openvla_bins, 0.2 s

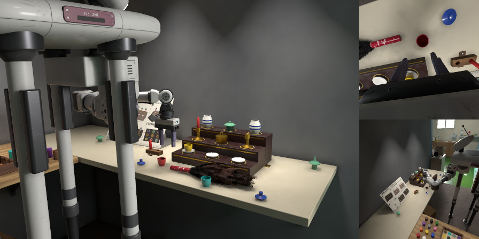R -56 111 1393, 2 98 20, -82 -10 56, 57. Base. Camera 485, -2 -98 -20

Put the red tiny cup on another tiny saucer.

113 145 125 128 128 128 133 128 128 128
